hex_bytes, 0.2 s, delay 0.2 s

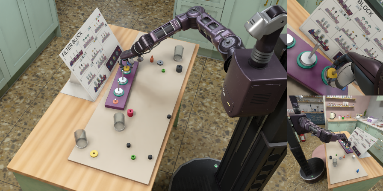R -49 1105 1210, 0 100 0, -97 0 26, 28, tips 13 17 104, 20 57 106, 5 59 105, -8 34 51, -18 34 46. Base. Camera 1168, 3 74 68, 100 -4 0

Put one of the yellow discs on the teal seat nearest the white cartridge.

7F27EC6998008008007707FF7DF8018018687F48008318018018008167FD7F9813800800800
